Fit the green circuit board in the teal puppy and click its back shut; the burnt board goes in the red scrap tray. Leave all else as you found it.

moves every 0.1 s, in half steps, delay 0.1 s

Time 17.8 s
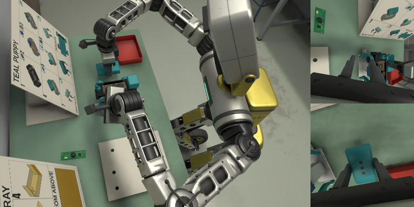C560 R474716414500600500470500596055e517664471 L476693352460584535493459591036e534663272

R500542502 L443562423480474467500
R500528500 L445562423478472463500
R500512500 L443560423478472463500
L445558425478472463500
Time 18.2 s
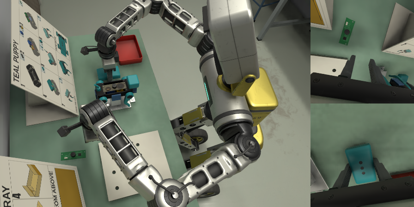C560 R474725415500600500470500596055e517668472 L464706335479596516467478592036e529665277

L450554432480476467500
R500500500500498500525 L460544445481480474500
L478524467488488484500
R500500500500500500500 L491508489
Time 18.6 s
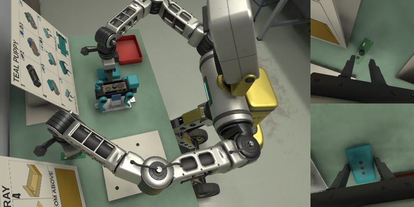C560 R474725415500600500470500595078e517669472 L454717322500600501450499586036e521668292

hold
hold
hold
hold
